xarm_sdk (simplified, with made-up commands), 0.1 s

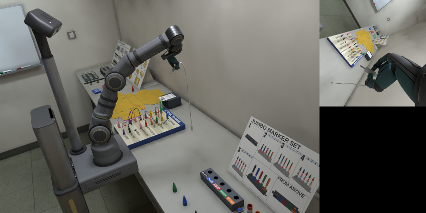R 475 -23 521, 26 -1 -97, 2 100 0, 3, tips 15 28 90, 15 48 91, 6 38 52. Base. Camera -79 -1182 981, 32 84 -45, 90 -42 -14
arm.set_servo_cartesian([474.6, -23.3, 521.5, -179.9, 14.8, 178.8])
arm.set_gripper_position(29)
arm.move_thumb(15.3, 27.7, 90.4)
arm.move_index(15.4, 48.0, 91.2)
arm.move_middle(5.7, 38.2, 52.3)
base.move(0.0, 0.0, 0.0)

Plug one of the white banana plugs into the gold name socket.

arm.set_servo_cartesian([474.6, -23.2, 521.5, -179.9, 14.8, 178.8])
arm.set_gripper_position(0)
arm.move_thumb(16.1, 34.1, 88.0)
arm.move_index(16.5, 41.2, 87.4)
arm.move_middle(5.7, 38.2, 52.2)
base.move(0.0, 0.1, 0.0)
